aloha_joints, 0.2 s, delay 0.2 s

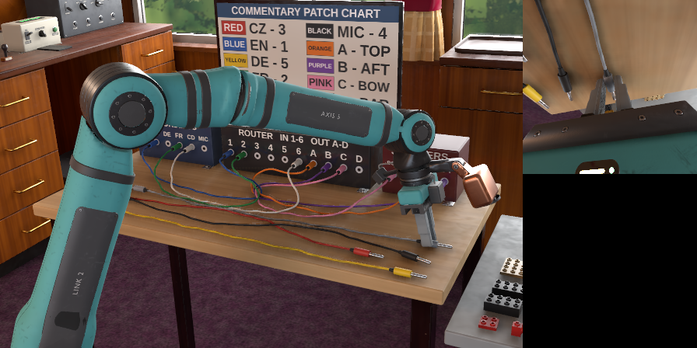R joints 22 17 92 -12 63 57, 776 -325 18, 6 -22 -97, 96 28 0, 16. Camera -293 -977 648, 64 68 -36, 71 -70 -5
[0.376, 0.298, 1.603, -0.201, 1.106, 0.992, 0.14]

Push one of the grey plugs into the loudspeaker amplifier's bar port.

[0.376, 0.298, 1.604, -0.201, 1.105, 0.992, 0.00]
